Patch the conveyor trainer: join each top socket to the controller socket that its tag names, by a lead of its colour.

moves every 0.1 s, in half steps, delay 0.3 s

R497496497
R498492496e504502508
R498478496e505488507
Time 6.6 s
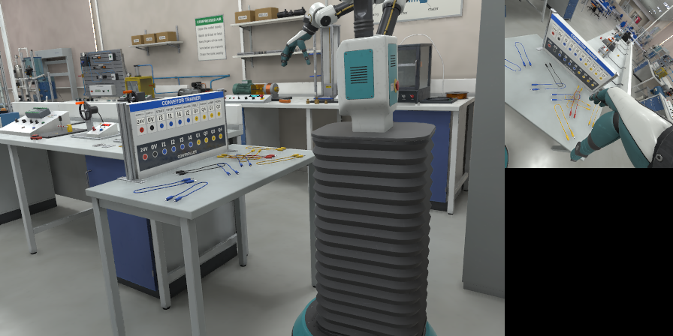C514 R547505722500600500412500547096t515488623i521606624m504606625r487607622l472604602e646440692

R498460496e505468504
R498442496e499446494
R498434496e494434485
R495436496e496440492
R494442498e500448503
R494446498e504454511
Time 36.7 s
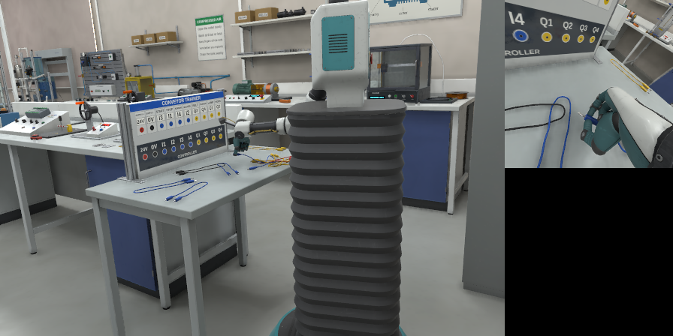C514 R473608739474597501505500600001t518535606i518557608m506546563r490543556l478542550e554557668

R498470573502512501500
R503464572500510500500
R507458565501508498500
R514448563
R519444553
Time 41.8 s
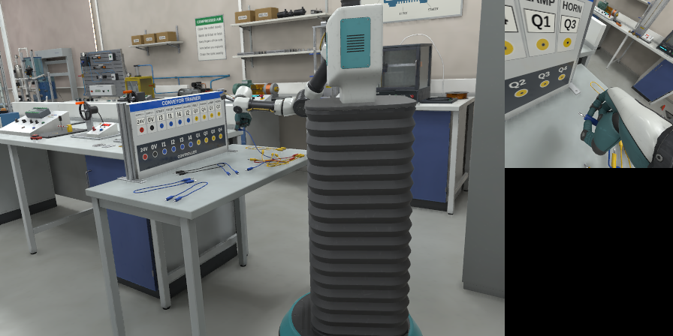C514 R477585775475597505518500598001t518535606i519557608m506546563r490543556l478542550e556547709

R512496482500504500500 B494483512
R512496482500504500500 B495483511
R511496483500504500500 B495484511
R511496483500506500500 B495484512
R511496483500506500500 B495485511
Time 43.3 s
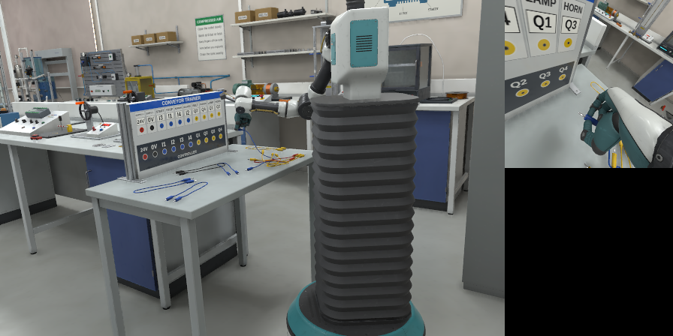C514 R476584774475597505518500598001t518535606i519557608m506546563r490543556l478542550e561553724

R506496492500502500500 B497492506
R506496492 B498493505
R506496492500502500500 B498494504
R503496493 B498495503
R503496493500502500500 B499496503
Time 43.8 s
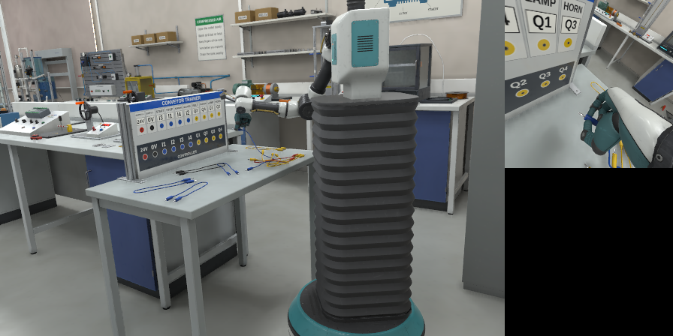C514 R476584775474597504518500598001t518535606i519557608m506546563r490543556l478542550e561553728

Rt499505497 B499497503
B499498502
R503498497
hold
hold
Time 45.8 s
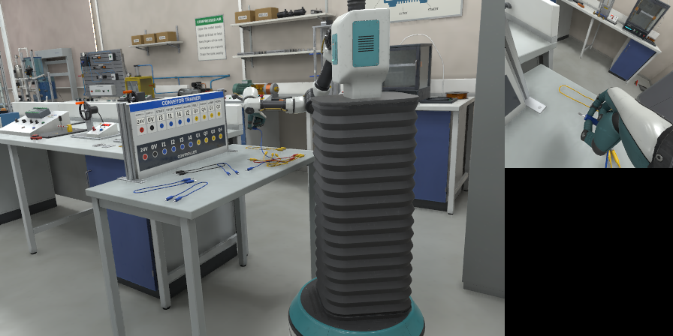C514 R497588795478597514555500584001t518535605i519557608m506546563r490543556l478542550e571549744

R527560530500534500500
R516568525500530500500
R506572521500524500500t500505498i501494496
R497572516500520500500t500507498i501493496
R491568511503514500500t501508497i502491495
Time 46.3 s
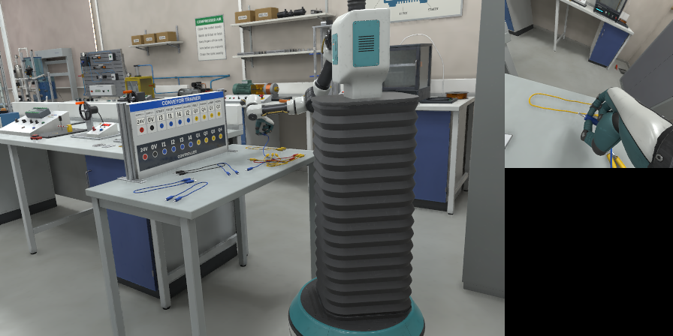C514 R508599804484597520577500563001t518535605i519557608m506546563r490543556l478542550e570548745

R489558507503510500500t501510495i502490494
R492548504500508500500t501511495i502489494
R496528499500504500500
Rt501512495i502488494
Rt501510495i502489494
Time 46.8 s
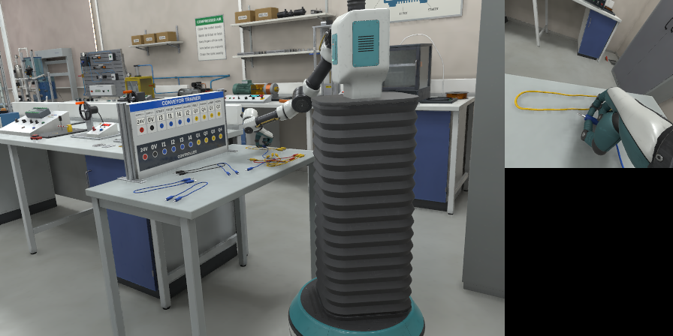C514 R507616808487597522586500551001t517535606i519556607m506546563r490543556l478542550e553545738

Rt501507497i500492496
Rt502504498i497495497
hold
Rt502505498
Rt501505498i501495497
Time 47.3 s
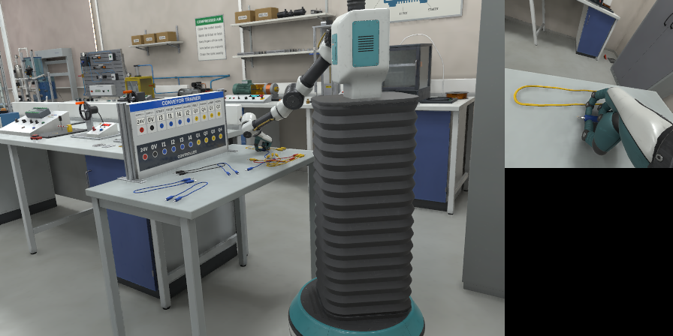C514 R506620809487597523587500549000t516536606i523555608m506546563r490543556l478542550e546542735

Rt500502499i500498499
Rt500499500i500501500
Rt500497500i500503500
Rt500495500i500504500
Rt500493500i499508499m500499504r500498504l501498502
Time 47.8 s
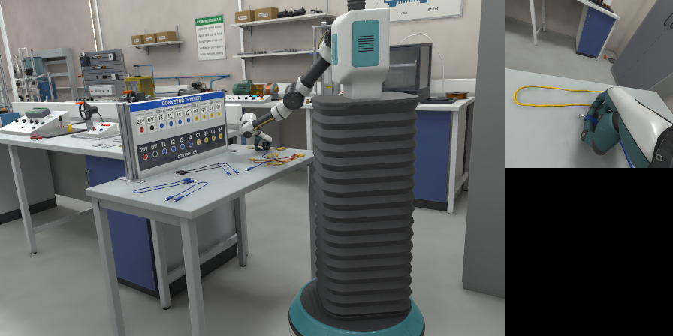C514 R506620809487597523587500549001t517535606i519556608m506546563r490543556l478542550e546542735

Ri499509500m500499506l501498505
Rt500496501i499505500r500498507l500499504
Ri500501500m500500506r500500504l500499503
Rt500501501m500499506r500499506l500499505
R503494497t500506498i501494497m500499504r500499503l501499504
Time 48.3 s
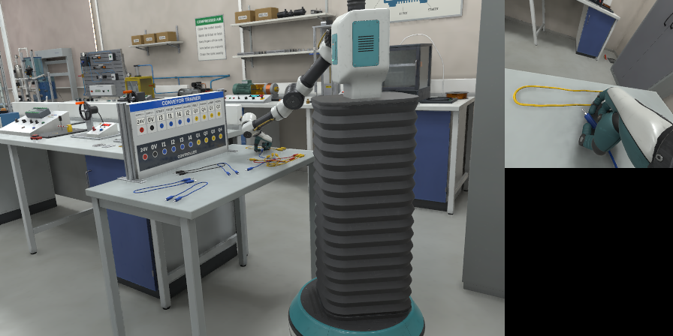C514 R506620809487597523587500549012t517528606i518565607m506545566r490542559l479540553e546542735

R503492497t501514495i502488494m500499499r500500499l501501500
R504488498t502517492i503485492m500500497r500500497l501501497
R504480498t500497502i499505503m500500502r500500501l500500501
R504470495t499493503i498508505m500500502r500500502l500500502
R505458494t499491503i497510505m500500503r500500502l500500502
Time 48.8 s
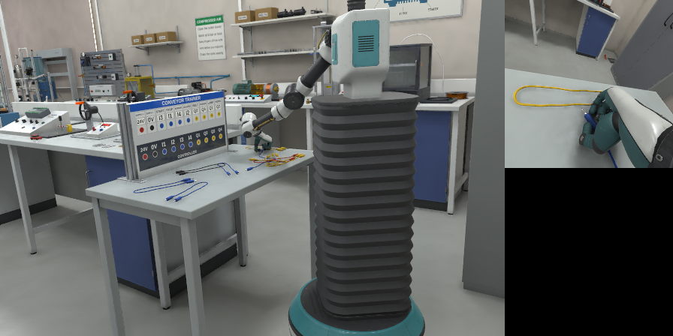C514 R506620809487597523587500549005t518532605i519561605m506543573r490540565l479539558e546542736

R506450492t500496501i499503501r500500501l500500502
R506446492r500500501
R505446491t500501500i500498499l500500501
R503460493t500501500
hold
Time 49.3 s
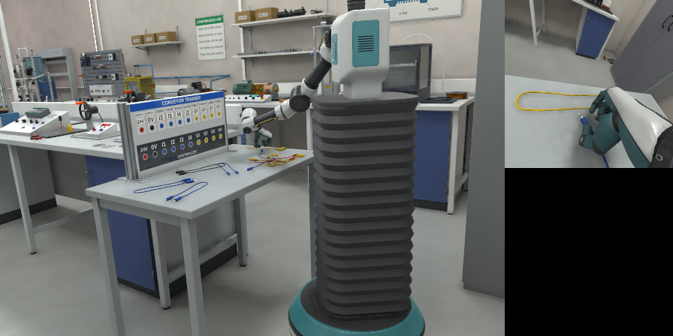C514 R507613808487597523587500549013t517527607i517567609m506543574r490540565l479539559e554545738

R503494497
hold
hold
hold
hold
R500496500
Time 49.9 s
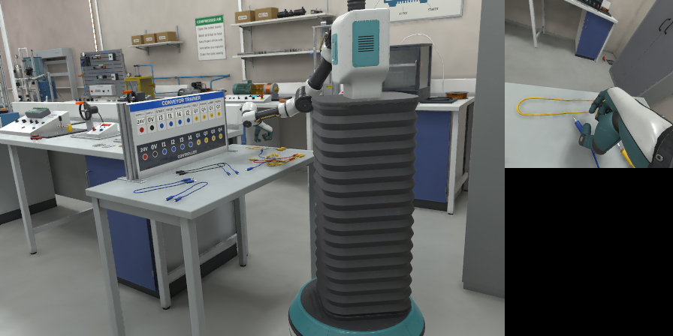C514 R508606807487597523587500549011t517529607i517565608m506543574r490540566l479539560e559546741

hold
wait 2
R505492494500494497500t500502500i500498500
R508488491502486494500t500504498i501495498r500500499l500500499
R511480486502474491500t500501499i500499499r500499500l501500500
R512474482502468488500t500506497i501493497m500500499r500500499l500500499
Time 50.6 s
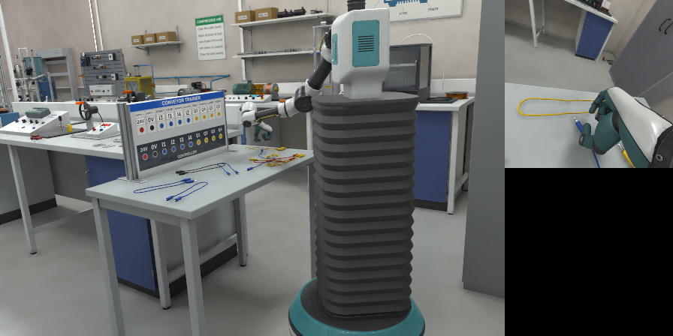C514 R507606807487597523587500549011t517529607i517565608m506543574r490540566l479539560e559546741

R514476476502462488500t500499501i500501501m500500501r500500501l500500501
R514482470500460487500
R512488469499460489500m500500501
R511488470498460490500
R510490472499460492500
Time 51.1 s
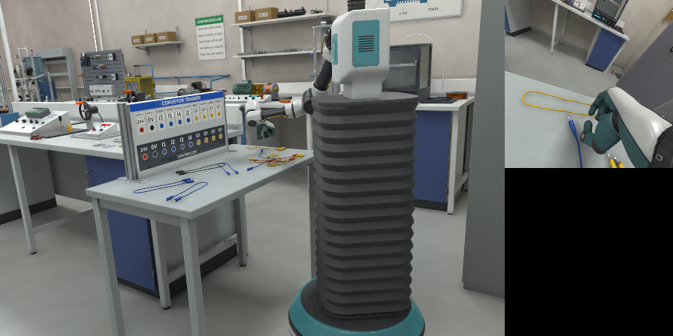C514 R510602803490597521573492568004t518533605i518561607m506543574r490540566l479539559e568549742

R508490471499458492500
R505492471498458493500
R505490471498458493500
R507490472498460493500
R507492472501460493500
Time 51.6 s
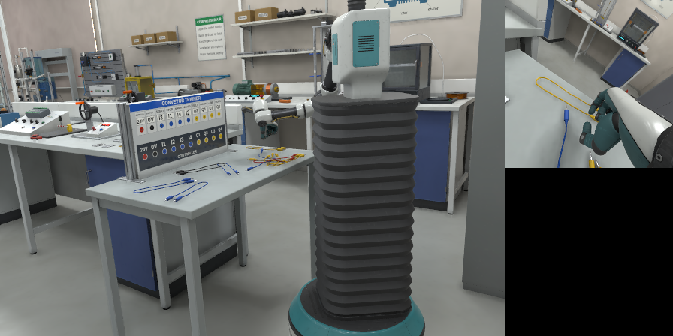C514 R512600797492598517545488588008t518531606i518563608m506543575r490540566l478539560e582551744

R504494473501460493500
R504494473499460492500
R503492471498458493500
R504494470498458493500
R504496470498460493500
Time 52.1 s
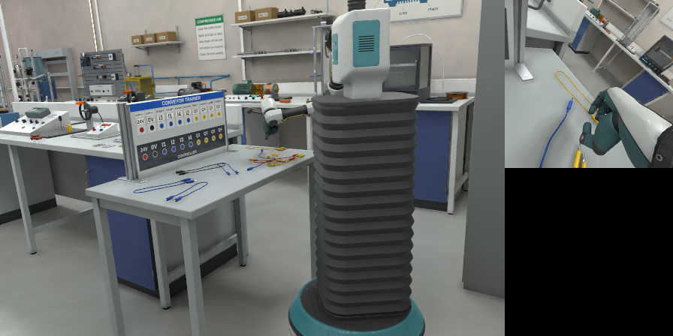C514 R514599790492599514513487598008t518531606i518563608m506543575r490540566l478539560e594549747

R503498471499460492500
R501498470499460492500
R501500467498458493500
R502500466498458493500
R503502464498458493500
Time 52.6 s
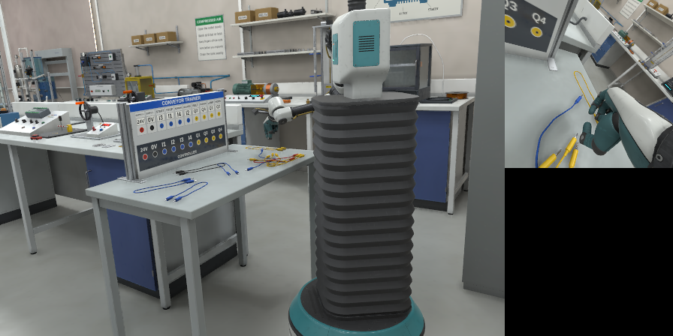C514 R515599784495599511479488597008t518531606i518563608m506543575r490540566l478539560e603545751

R503504464498458493500
R502506463495458493500
R500506462494460495500
R497506459494460498500
R495512455493462499500
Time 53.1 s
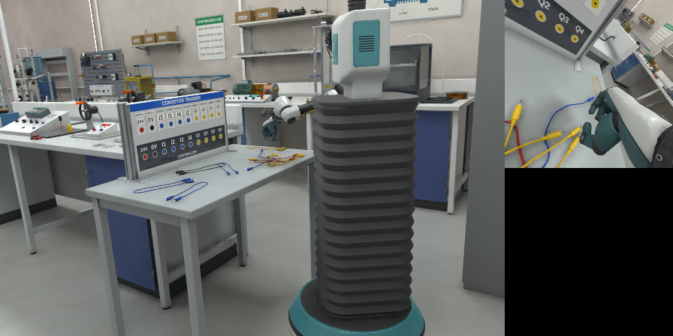C514 R516600776498600508446492584008t518531606i518563608m506543575r490540566l478539560e610540754

R496520453489464501500
R496528461485472503500
R494530472483480505500
R494520485489490504500
hold
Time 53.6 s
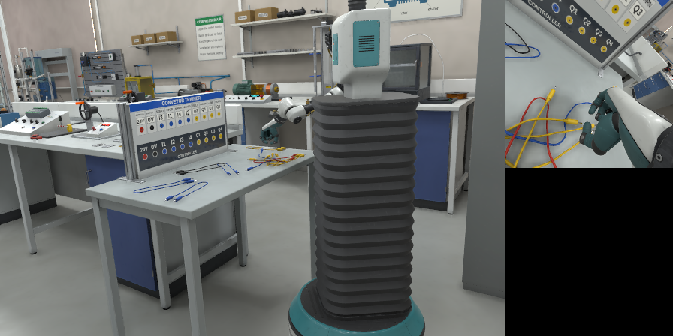C514 R516603766498600501423498564008t518531606i518563608m506543575r490540566l479539560e614536756

hold
R498498499
hold
R495504493
R487516484
R482530478
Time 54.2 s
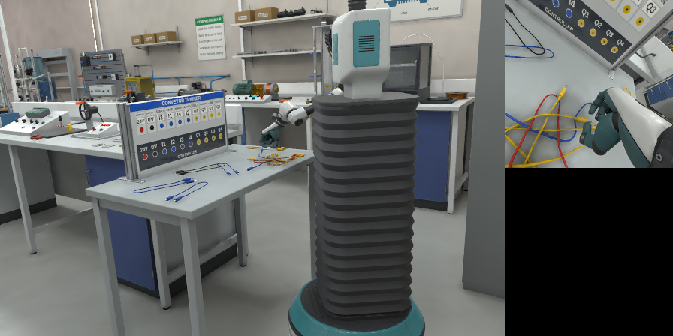C514 R515607763496600494419500559008t518531606i518563608m506543575r490540566l479539560e615537755

R479538472
R481542472
R483542476
R490538484
R493528492
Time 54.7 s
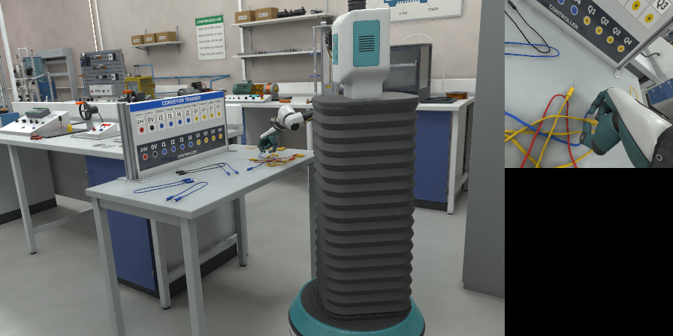C514 R512613759496600494419500559008t518531606i518563608m506543575r490540566l479539560e613546747

R497516495
hold
hold
hold
hold
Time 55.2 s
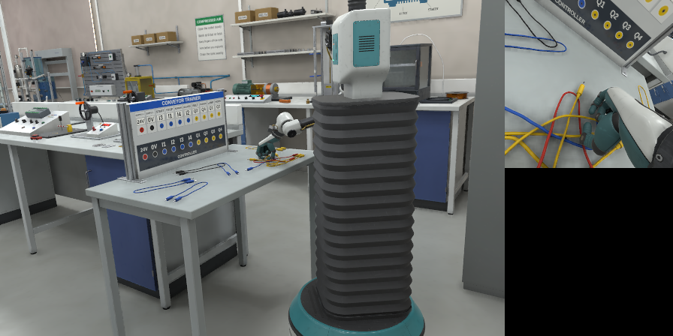C514 R510620756496600494419500559008t517530606i518563608m506543575r490540566l479539560e610553737

hold
Rt501505500i500495500
R500500500
hold
Rt500503500i500495500
R498500499t500502500i501495500
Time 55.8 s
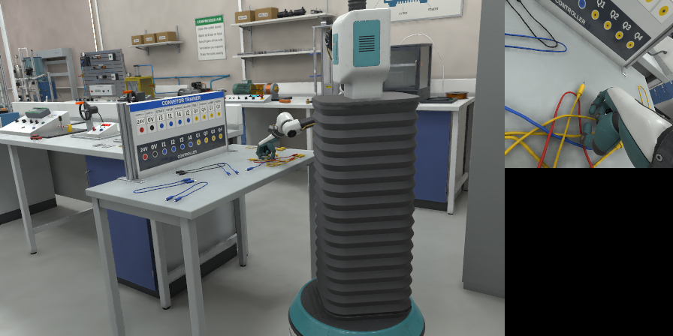C514 R510620756496600494419500558007t517531606i518562608m506543575r490540566l479539560e610553737

Rt500502500
Rt500497500i501495500
Ri500496500
Ri500496500
Ri500496499
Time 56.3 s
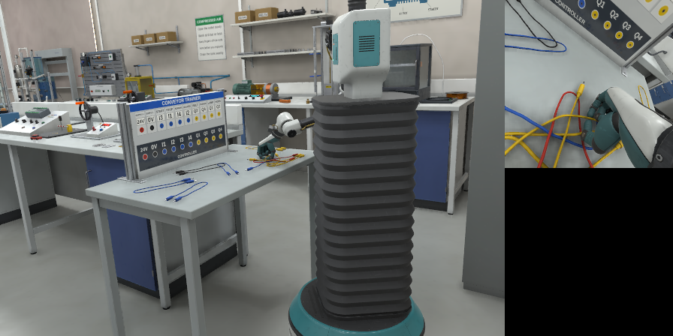C514 R510620756496600494419500559000t517535606i519555608m506543575r490540566l479539560e610553737

Rt500501499i500499499l500500499
Rt501506498i501495497m500500498r500500498l500500498
Rt501511496i502492495m500500497r500500497l501500497
Rt501511495i502491494m500500497
R497492497500498500500t501511495i502491494m500500497r500500497l501501497
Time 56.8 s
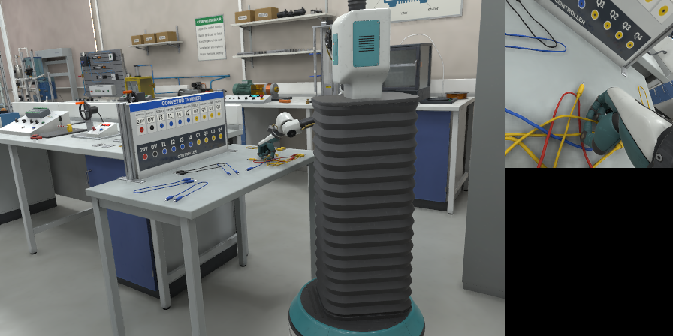C514 R510620757496600494419500559000t517533606i519550607m507543574r490540566l478539560e610553737

R493476499i502490494m500500497r500500497
R483462499500494500500m500500497l500500498
R468456498500490500500m500500497r500500497l500500498
R454460496500482500500t500511495m500500497l500500498
R445466492501476498500m500500497r500500497l500501498
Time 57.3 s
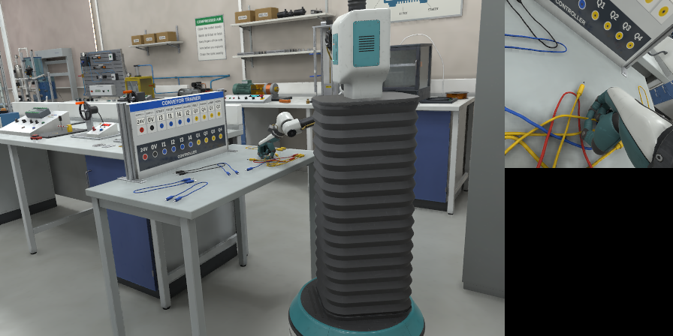C514 R510619756496600494419500558000t518537605i520549606m507543570r490540562l479540556e610552738

R440474485501470498500m500500497r500501497l500501498
R440480475500464500500i502490493m500500497l500501498
R445488469500460500500m500501498
R453492462499460502500r499501499l500501499
R460496457500458500500m500501499
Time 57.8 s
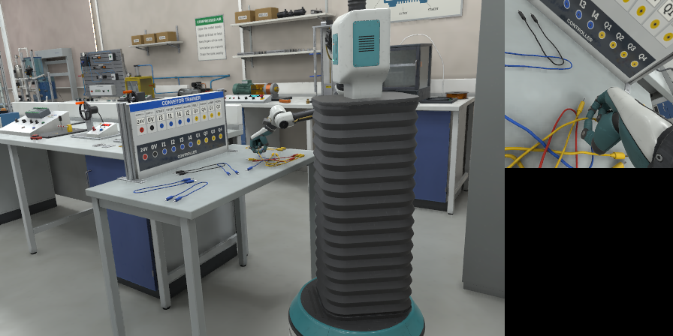C514 R500611755497600494411500545000t518537606i520549607m507543565r490540558l479541553e603552742

R466500452500458500500m500501499r499501499
R470504448500458500500r500502499
R476510444499462502500
R481516444500466500500
R488526444500474500500
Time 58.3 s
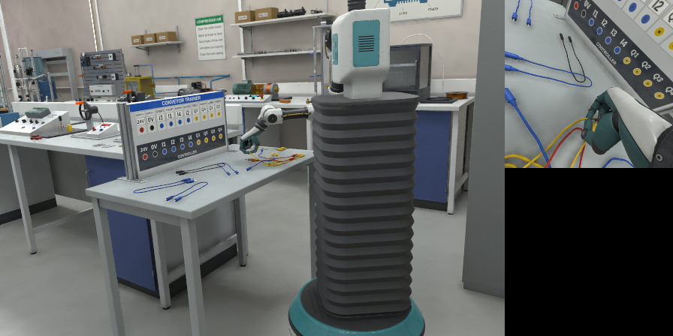C514 R490610748499600493401500517000t518537606i520549607m507544563r490542556l478542551e593555739

R495532449500480500500
R500534456500486500500
R501526467
R501514480500496500500
hold
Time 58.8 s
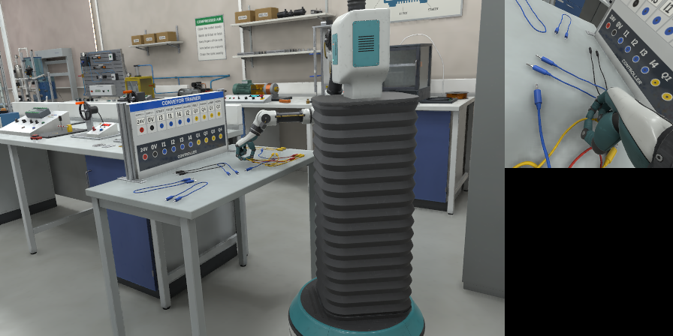C514 R485615734501600493401501488000t518537606i520549607m507545563r490543556l478542551e587559730

hold
hold
hold
hold
Rt500507496i501495495m500500502r500499502l501499501
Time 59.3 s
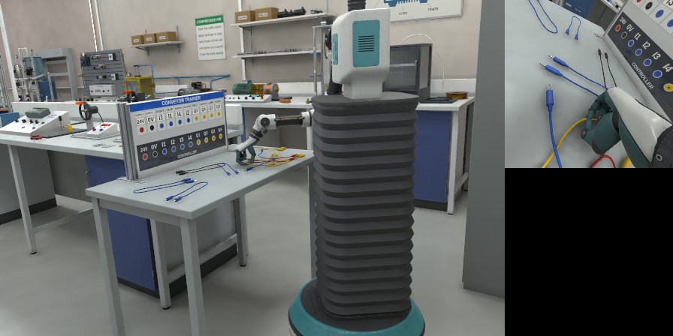C514 R485619730502600493401500484000t518537606i520549607m507545563r490543556l478542551e586561726

Rt499498499i499507499m500499507r500498504l501498503
Rt499491502i497517501r500497508l501497506
Rt499488503i497518501m499500506r500499505l501498506
Rt500489503i497514501m499500506l500499505
Rt500495500i499505500r500500502
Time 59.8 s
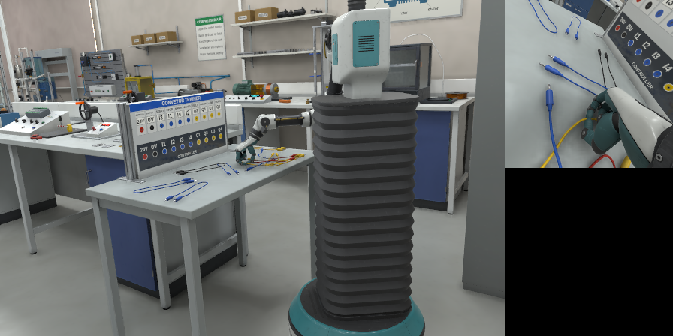C514 R485619730502600493401500484000t518537605i521550606m507545565r490542558l479541552e586560726

Rt500499499r500500502
Rl500500501
Rr500500502
hold
hold
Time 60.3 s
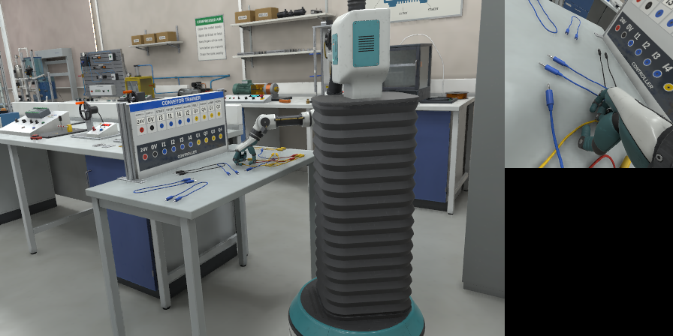C514 R485619730502600493401501484016t517525607i517569607m506544574r490541565l478539560e586560726

R501494498
R500488497
R500480497
R498470499
R500458500
R501450498
R501444498
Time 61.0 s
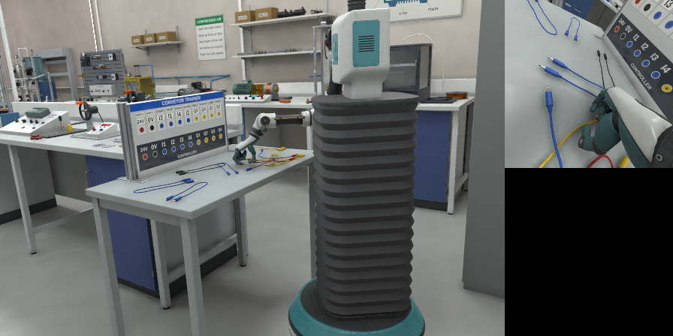C514 R485617730502600493401500484016t517525606i517569607m506544574r490541566l478539560e586560727

R500458497
R500476497
hold
hold
hold
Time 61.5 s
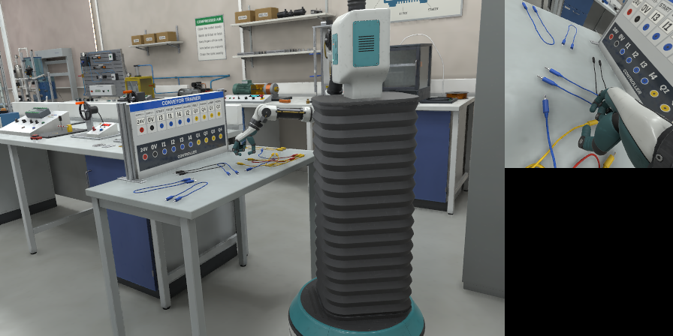C514 R485607730502600493401500484016t517525606i517569607m506544574r490541566l478539560e588559731

hold
hold
R498498499
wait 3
R503480505500494503500t500505500i500495500
R507466516501488506500
R518464548503482503500t500502500i500499500
R527478575504482498500t501506497i501494497m500500499r500500499l500500499
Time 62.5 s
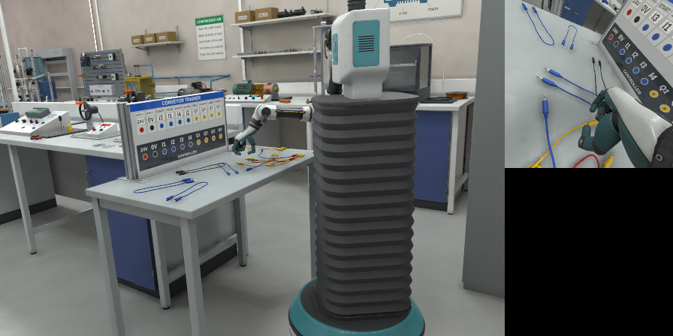C514 R485606730502600493401500484016t517525606i517569607m506544574r490541566l478539560e587559731

R530494596504484495500t500501500i500498500m500500501r500499500l501500500
R526508595501490496500t501506497i502491496m500500499r500500499l501500499
R516528572498498499500t500498501i500501501m500500501r500500501l500500501
R509540543497504500500t500498501
R503532515496504502500
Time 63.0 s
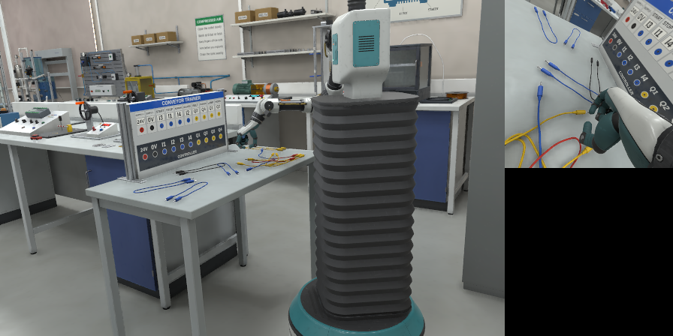C514 R489602743502600495404500472006t518532605i518563606m506544573r490540565l479539559e591548749

hold
hold
hold
R502510488
R505522478
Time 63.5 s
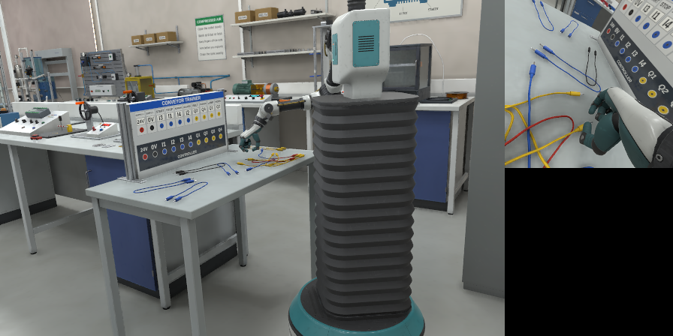C514 R491608753502600493404500472008t518531606i518563607m506544574r490540566l478539560e591544754

R507534469
R505538468
R504540473
R504538480
R503530487
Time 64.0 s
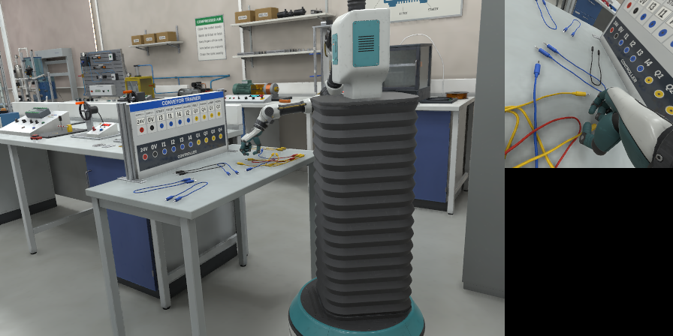C514 R492613750502600493404500472008t518531606i518563607m506544574r490540566l478539560e591547750

R501520493
R501508496
hold
Ri499500501
hold
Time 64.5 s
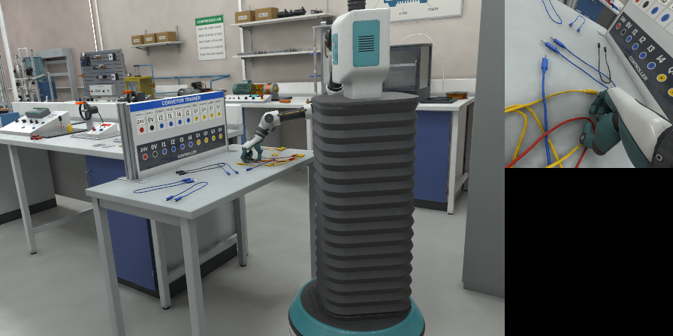C514 R493620746502600493404500472008t518531606i518563607m506544574r490540566l478539560e590552743

hold
R501504498t500501501i500500501
R501506498t500505501i500496501
hold
R503508500t500504500i500495500
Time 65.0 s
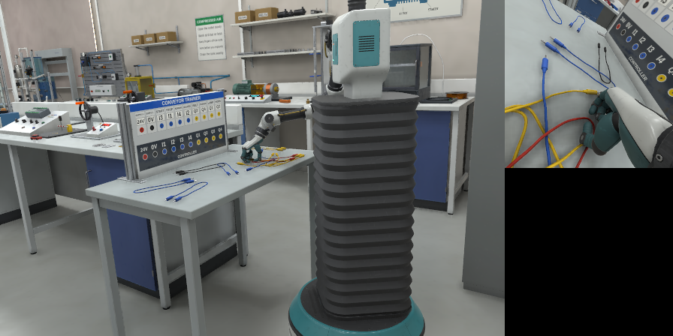C514 R493620746501600493404500472008t517531606i518563607m506544574r490540566l478539560e590552743

Rt500502500i500495500
hold
Rt500496501i500496501
Ri500496501
Ri500496501
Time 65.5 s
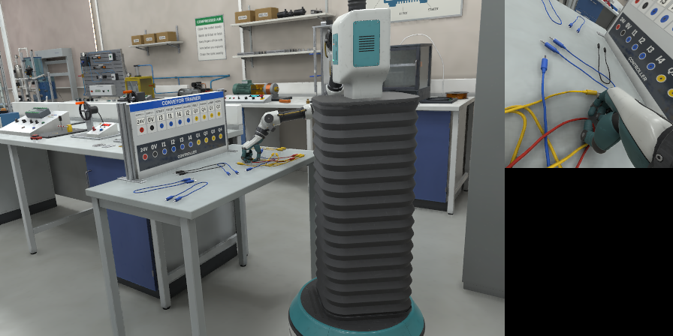C514 R492620746501600493404499472000t517535606i518558607m506544574r490540566l478539560e590552743

Ri500496500
Rt500501500i500499500l501500499
Rt501505498i501496498m500500498r500500498l501501498
Rt501509496i502493496m500500497r500500497l501500497
Rt501510496i502491496m500500497
R503502497m500500497r500500497l501500497
R503498497t500509497m500500497r500500497
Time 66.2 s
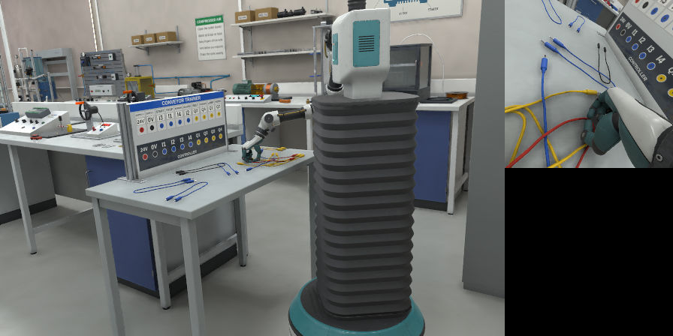C514 R492621746501600493404499472000t518536605i520552606m506543573r490540565l479539559e590552743

R500490500t501509496i502492496m500500497l501500497
R495474503t501510496m500500497r500500497l500500498
R489458507502502501500t501510495i502491495m500500497l500500498
R488444506i502490495m500500497r500500497l500500498
R489438504t501511494i502490494m500500497l500501498
